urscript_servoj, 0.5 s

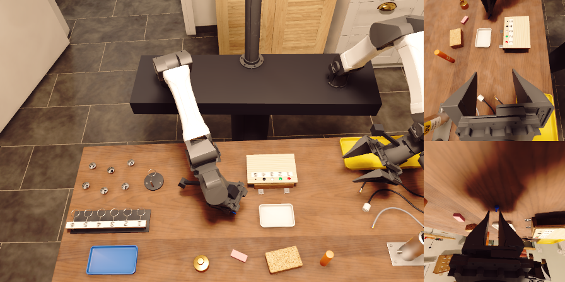R joints 22 48 73 33 69 -39, 538 -68 27, 24 48 -84, -91 41 -2, 20. L joints -18 29 94 61 45 81, 455 270 145, 17 -69 -71, -98 -20 -5, 75. Camera 937 -18 1008, -54 -10 -83, -6 100 -7
servoj([0.3858, 0.8359, 1.2812, 0.5813, 1.2048, -0.6857]) # right
rq_move(187) # right
servoj([-0.3144, 0.5029, 1.6465, 1.0622, 0.7856, 1.4069]) # left
rq_move(0) # left

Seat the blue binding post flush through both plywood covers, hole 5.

servoj([0.3858, 0.8619, 1.2810, 0.5837, 1.2024, -0.6931]) # right
rq_move(1) # left
